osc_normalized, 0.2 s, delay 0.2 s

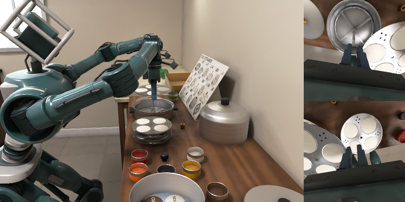R 477 -39 997, 0 -1 -100, -15 -99 1, 15. L 505 164 998, 0 0 -100, -15 -99 0, 15. Base. Camera 293 -973 1315, 17 93 -34, 98 -19 -2

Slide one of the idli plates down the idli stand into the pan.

[0.055, 0.226, -0.022, 0.005, 0.002, 0.003, 0.71, 0.048, 0.225, -0.021, 0.004, -0.002, 0.007, 0.71, 0.000, 0.000, 0.000]
